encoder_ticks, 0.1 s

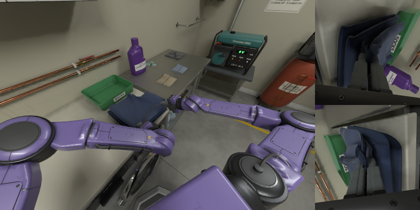R joints 76 91 93 130 50 31 112, 528 -270 64, 76 38 -53, -47 -24 -85, 7. L joints 109 -9 71 107 -80 -125 90, 436 -87 66, 83 18 -52, 48 23 84, 9. Torso joints 695. Base. Head -26 46. Camera 123 -35 534, 63 -30 -72, -43 -90 0
2917,3078,3104,3523,2613,2398,3327,7,3284,1944,2859,3264,1134,621,3076,9,695,0,0,2048,1755,2569

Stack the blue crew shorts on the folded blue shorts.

2915,3074,3101,3520,2603,2395,3335,6,3283,1942,2851,3263,1127,620,3080,6,695,0,0,2048,1756,2569
